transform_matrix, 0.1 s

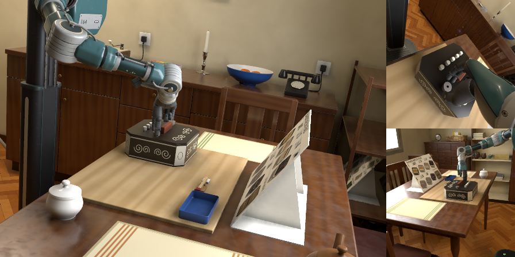R 487 -87 881, 0 -2 -100, -51 86 -2, 31, tips 15 24 124, 24 70 125, 7 70 125, -10 40 64, -22 40 58. Base. Camera 1134 -1366 1321, -36 89 -28, 90 41 13
matrix: -0.861 -0.508 -0.002 0.487 -0.508 0.861 -0.019 -0.087 0.011 -0.015 -1.000 0.881; gripper: 0.031; thumb: 0.015 0.024 0.124; index: 0.024 0.070 0.125; middle: 0.007 0.070 0.125; ring: -0.010 0.040 0.064; little: -0.022 0.040 0.058
base: 0.000 0.000 0.000

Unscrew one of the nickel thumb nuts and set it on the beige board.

matrix: -0.999 -0.035 0.005 0.489 -0.035 0.999 -0.003 -0.088 -0.005 -0.004 -1.000 0.883; gripper: 0.030; index: 0.024 0.070 0.126; middle: 0.006 0.069 0.125; ring: -0.010 0.040 0.066
base: 0.000 0.000 -0.001
